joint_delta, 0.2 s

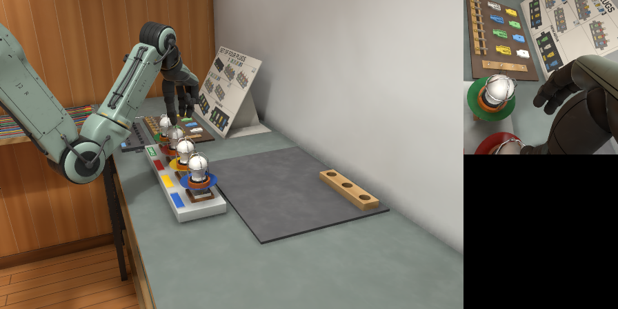R joints -37 18 120 14 -105 -16, 454 363 164, -1 -2 -100, 48 88 -2, 57, tips 19 18 148, 31 94 150, 8 95 150, -13 48 80. Torso joints 622. Base. Camera 419 -762 512, 15 91 -39, 98 -17 -3

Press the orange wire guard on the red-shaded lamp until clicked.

R504488506506519497499t500501501m500500500r500500499 T499 B500500500
